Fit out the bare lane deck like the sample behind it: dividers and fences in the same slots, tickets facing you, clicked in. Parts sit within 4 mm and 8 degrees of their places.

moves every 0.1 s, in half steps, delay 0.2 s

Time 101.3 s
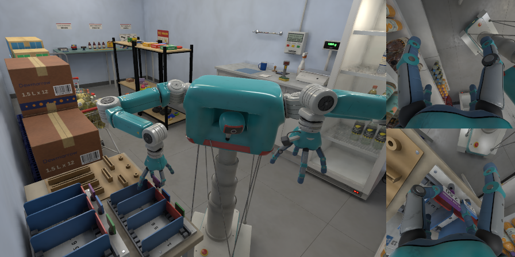C526 R468651425497600505564506424045t500472622i577500621m500531623r425500622e415595469 L585603388500600501404500528126t500573623i573500623m500427623r427500623e655562404

hold
Rt500532481i499500500m500453465
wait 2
R500502503
R500506503497500500500
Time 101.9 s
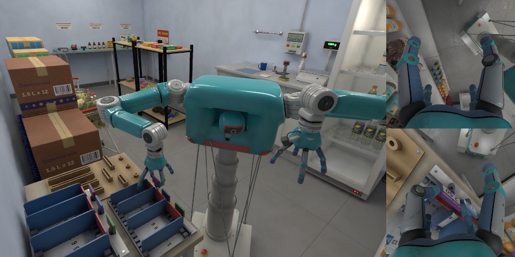C526 R468651425497600506564506423045t500472622i576500622m500531623r425500622e415595469 L585604388500600501404500528126t500573623i573500623m500427623r427500623e655562404

R500508503
R500508503
R501508501
R501510501
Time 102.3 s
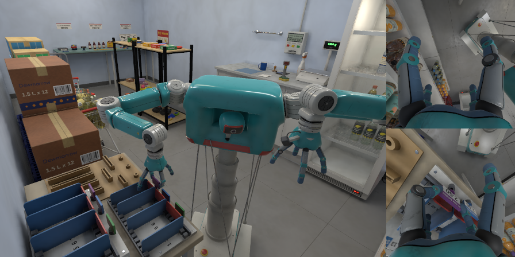C526 R468653425497600504564505423045t500472622i576500621m500531623r425500622e415595469 L585604388500600501404500528126t500573623i573500623m500427623r427500623e655562404

R500512503
R500510503
hold
R500508500
